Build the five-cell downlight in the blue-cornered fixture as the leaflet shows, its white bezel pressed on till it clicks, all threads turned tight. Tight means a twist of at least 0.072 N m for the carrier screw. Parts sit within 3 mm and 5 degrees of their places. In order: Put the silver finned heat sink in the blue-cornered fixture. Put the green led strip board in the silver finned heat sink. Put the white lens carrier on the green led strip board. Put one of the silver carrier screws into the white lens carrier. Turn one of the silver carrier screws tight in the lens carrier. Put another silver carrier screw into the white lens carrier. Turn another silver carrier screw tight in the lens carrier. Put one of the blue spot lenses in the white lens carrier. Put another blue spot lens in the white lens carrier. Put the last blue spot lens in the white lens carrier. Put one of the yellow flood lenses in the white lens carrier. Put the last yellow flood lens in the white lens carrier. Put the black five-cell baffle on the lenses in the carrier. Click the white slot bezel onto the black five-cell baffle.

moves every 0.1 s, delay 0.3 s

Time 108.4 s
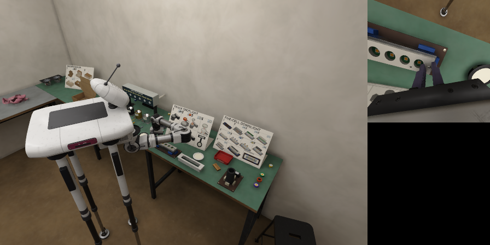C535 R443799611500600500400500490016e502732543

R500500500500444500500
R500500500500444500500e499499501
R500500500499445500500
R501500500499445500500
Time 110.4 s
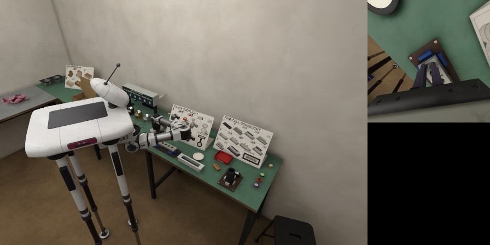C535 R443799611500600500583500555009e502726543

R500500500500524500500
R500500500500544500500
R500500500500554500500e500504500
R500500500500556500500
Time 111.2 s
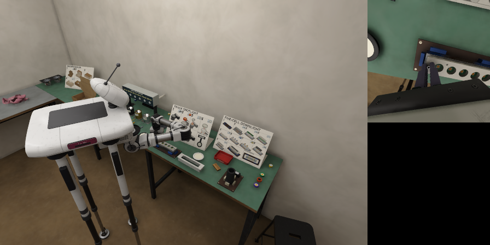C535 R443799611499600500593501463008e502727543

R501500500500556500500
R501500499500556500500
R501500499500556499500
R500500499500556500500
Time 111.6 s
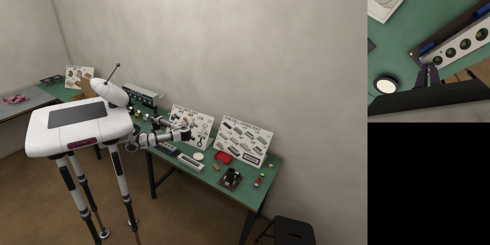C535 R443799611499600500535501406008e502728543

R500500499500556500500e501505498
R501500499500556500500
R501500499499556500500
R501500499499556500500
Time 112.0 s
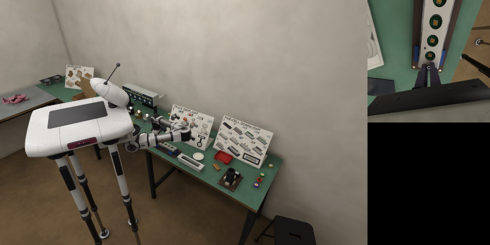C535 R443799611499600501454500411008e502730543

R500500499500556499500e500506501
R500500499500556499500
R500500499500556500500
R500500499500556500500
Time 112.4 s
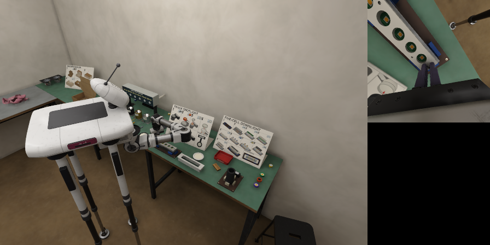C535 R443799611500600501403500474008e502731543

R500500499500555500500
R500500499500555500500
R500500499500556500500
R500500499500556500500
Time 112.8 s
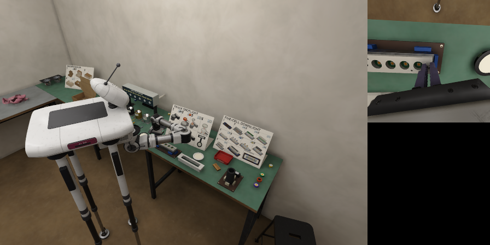C535 R443799611500600501416500554008e502733542

R500500499500556500500
R500500499500556500500e500507499
R500500499500556500500
R500500499500552500510
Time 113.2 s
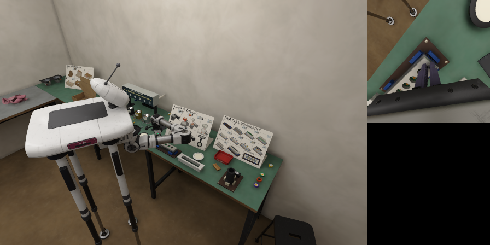C535 R443799611500600500484500599008e502734542

R500500499500532500508
R500500500500512500500
hold
hold
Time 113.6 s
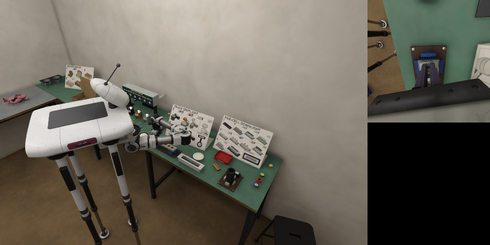C535 R443799611500600500551500586008e502737542

hold
hold
hold
R500500500500476500500
R500500500500453500500
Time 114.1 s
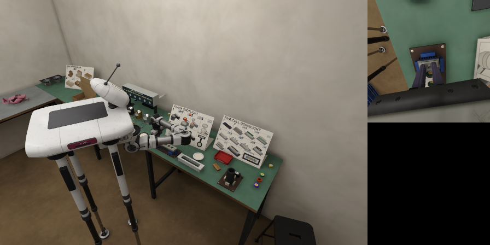C535 R443799611500600500552500585016e502737542

R500500500500445500500e500497500
R499500500500444500500
R500500500500444500500
R500500500499444500500
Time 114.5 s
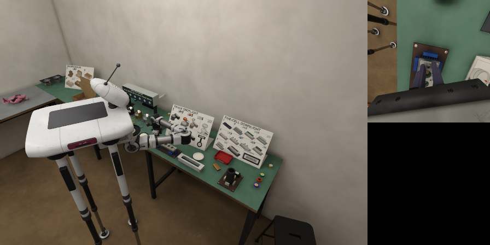C535 R443799611500600500500500600016e502735542

R500500500499444500500
R500500500500444500500e500497500
R500500500500445500500
R500500500500445500500
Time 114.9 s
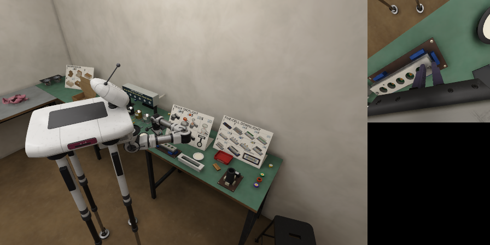C535 R443799611500600500426500567016e502733543

R500500500500444501500
R500500499500444501500
R501500500500444500500e499499501
R500500500500444500500
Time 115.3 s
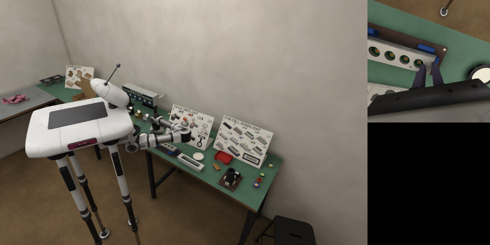C535 R443799611500600500400500490016e502731543

R500500500500444500500
R500500500500444500500
R500500500500444500500
R500500500500444500500
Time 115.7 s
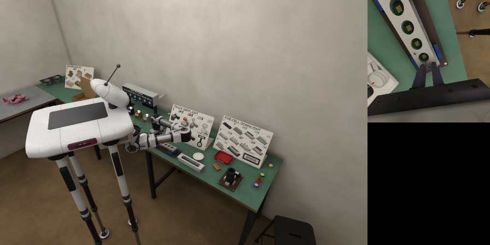C535 R443799611500600500441500420016e502730543

R500500500500444500500
R500500500499444500500
R500500500499445500500
R500500500500445500500e500501500
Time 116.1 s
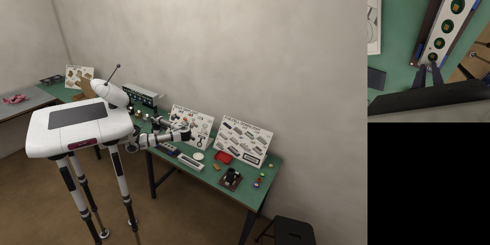C535 R443799611500600501520501402016e502728543

R500500500500444500500
R500500500500444500500
R500501500500444500500
R500500500500444500500
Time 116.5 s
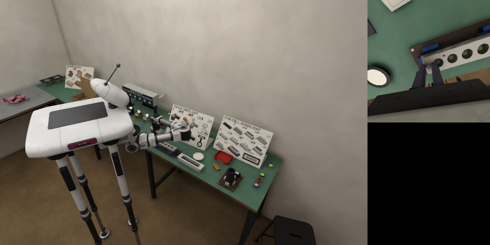C535 R443799611500600500586500449016e502727543

R500500499499444500500e501500499
R500500500499448500484
R500500500500467500500
hold
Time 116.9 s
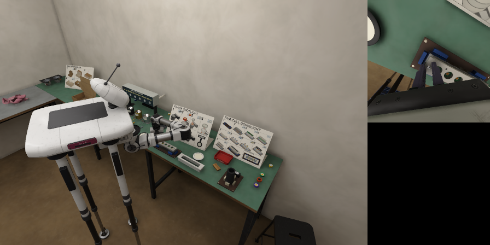C535 R443799611500600500596500530016e502726543

hold
hold
R500500500
R500500500500504500500
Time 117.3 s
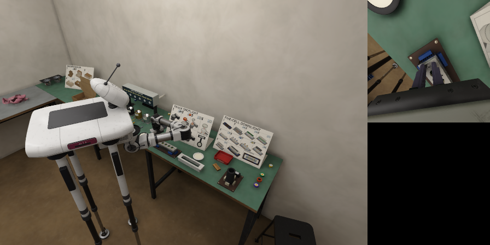C535 R443799611500600500583500556009e502726543

R500500500500523500500
R500500500500544500500
R500500500500554500500
R500500500500556500500
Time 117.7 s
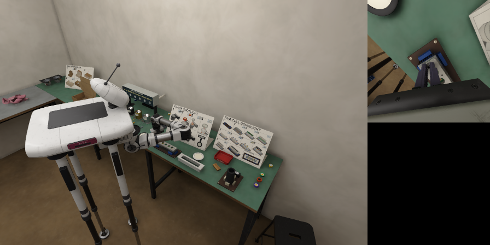C535 R443799611500600500590500543008e502726543

R500500500500556500500e500505500
R500500500500556500500
R501500500500555500500
R501500500500555500500
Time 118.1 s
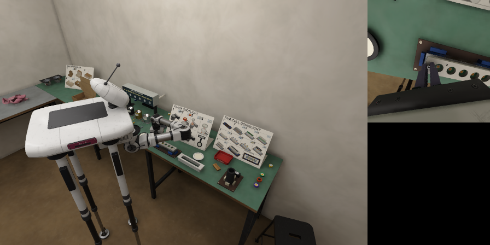C535 R443799611500600500593500464008e502727543

R501500500500556500500
R501500500500556499500e501504499
R501500499500556499500
R501500499500556500500
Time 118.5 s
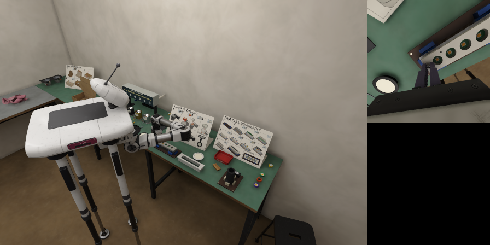C535 R443799611499600500536500407008e502728543

R501500499500556500500
R501500499500556500500
R501500499500556499500e501504499
R501500499500556499500
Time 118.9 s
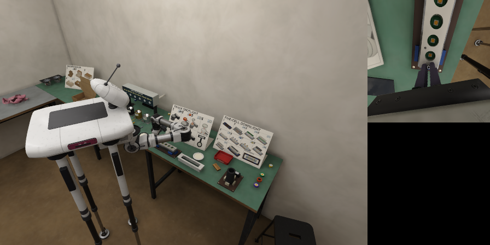C535 R443799611499600500456500410008e502729543

R501500499500556500500
R501500499500556500500
R500500498500556500500
R500500498499556500500
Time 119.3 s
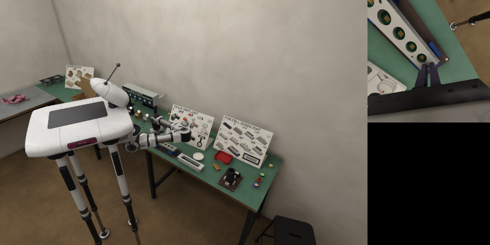C535 R443799611500600501404500473008e502731542

R500500499499556500500
R500500499499556500500e500508500
R500500499500556500500
R500500499500556500500
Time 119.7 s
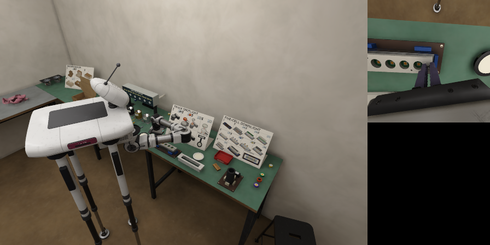C535 R443799611500600501416499553008e502732542

R500500499500555500500
R499500499500555500500
R499500499500556500500
R499500499500552500510
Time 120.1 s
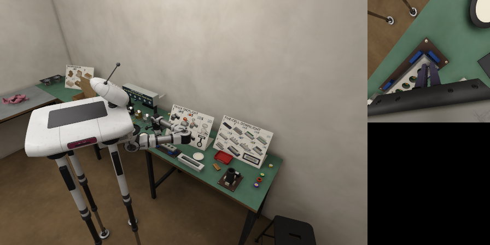C535 R443799611500600501483499598008e502735542

R499500499500533500508
hold
hold
hold
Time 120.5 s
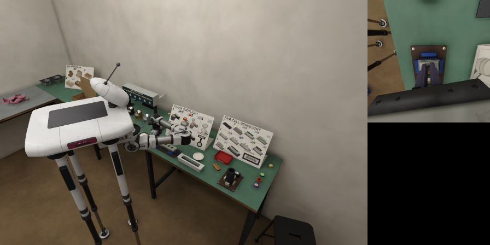C535 R443799611500600500550500587008e502737542

hold
hold
hold
hold
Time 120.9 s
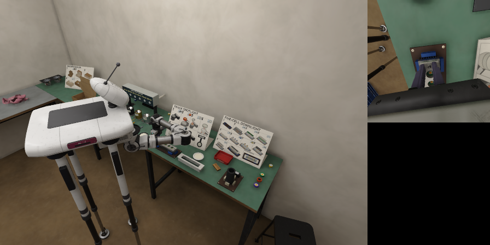C535 R443799611500600500551500586018e502737542

hold
R500500501500477500500
R500500501500454500500
R501501500499445500500e500498501
R500501499499445500500
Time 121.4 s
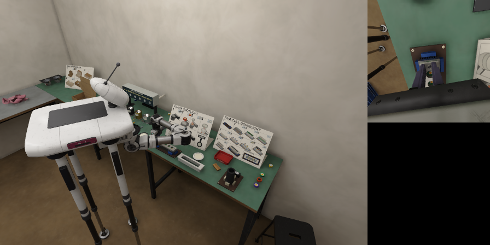C535 R443799611500600500539500592016e502736542

R500501499500444501500
R500501500500444501500
R500500500500444500500
R500500500500444500500
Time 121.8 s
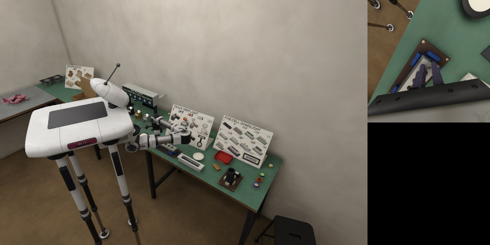C535 R443799611500600500459500591016e502734542

R500501500500444500500
R500500500500445500500e500498500
R500500499500445500500
R500501500500444500500
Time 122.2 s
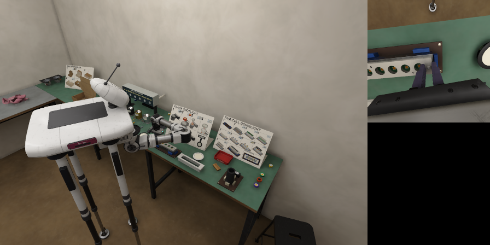C535 R443799611500600500405500531016e502732543

R500501500500444500500
R501501500499444500500
R501500500500444500500e499499501
R500500500500444500500
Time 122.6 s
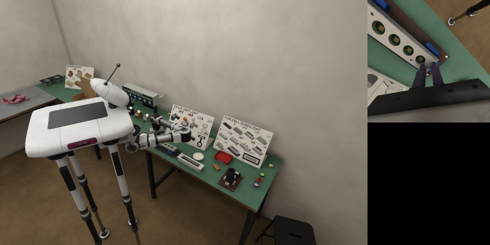C535 R443799611500600500413500450016e502730543

R500501500500445500500
R500500500500445500500
R501500499500444500500
R501501500500444500500e499500501
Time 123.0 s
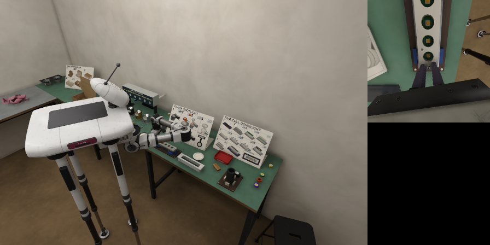C535 R443799611500600500478500402016e502729543

R500500500500444500500
R500500500500444500500
R500501500500444500500
R500500500500444500500
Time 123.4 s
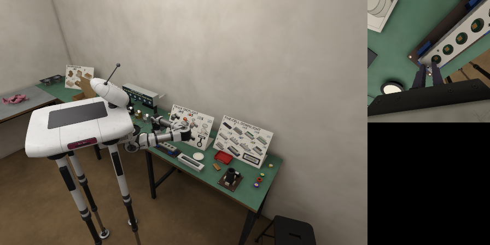C535 R443799611500600500558501418016e502728543

R501500501500445500500e500501500
R501500500500445500500
R500500500500444499500
R500500500500448499484
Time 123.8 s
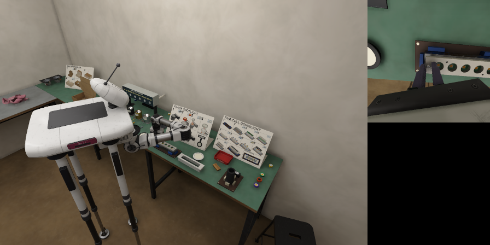C535 R443799611499600500599501488016e502727543

R500500500499467500500
hold
hold
hold
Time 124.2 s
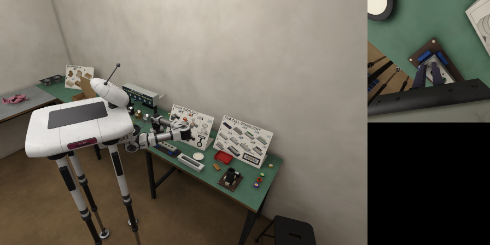C535 R443799611500600500584500554016e502726543

hold
R499501500500504500500
R499501500500523500500
R500501500501544500500
R500501500501554500500e500505499
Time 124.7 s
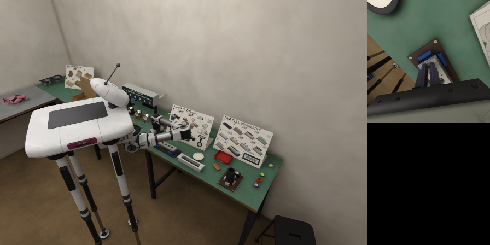C535 R443799611500600500584500555008e502726543

R500500500500556500500
R500500500500556500500
R500500500500556500500
R500500500500556500500
